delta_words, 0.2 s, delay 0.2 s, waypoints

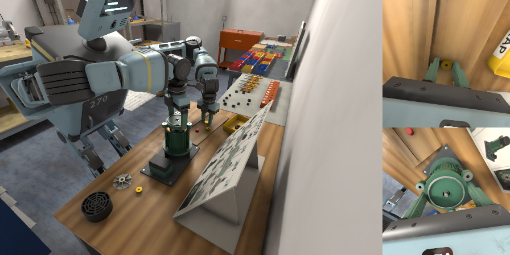R -40 399 605, 0 100 1, 53 1 -85, 91. L 105 556 838, 0 100 -1, 80 0 -60, 32. Base. Camera 579, 2 58 81, 100 -4 0

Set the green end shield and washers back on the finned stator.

R right 1 down 2 near 1 tipaway 0 close 10 L right 0 tipaway 0 B500500500
